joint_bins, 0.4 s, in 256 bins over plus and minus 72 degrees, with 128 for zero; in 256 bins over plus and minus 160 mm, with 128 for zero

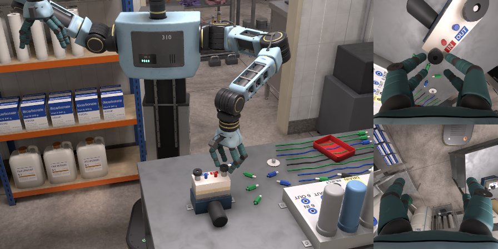R joints 167 58 -130 96 -51 116 123, 363 -330 490, 0 0 -100, 0 100 0, 112, tips 19 -66 131, 19 66 131, -19 66 131, -19 -66 131. L joints 101 45 -112 86 -81 76 -90, 532 248 145, 0 0 -100, -63 -78 0, 34, tips 18 25 131, 19 -25 131, -19 -25 131, -19 25 131. Torso joints 770. Base. Camera 1599 171 908, -86 -4 -50, -3 100 -2

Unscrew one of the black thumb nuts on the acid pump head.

128 128 128 128 128 128 128 255 128 128 128 128 128 128 128 128 128 128 128 128 125 125 131 120 128 130 56 47 129 126 128 128 132 127 128 133 128 128 123 128 129 128 128 128
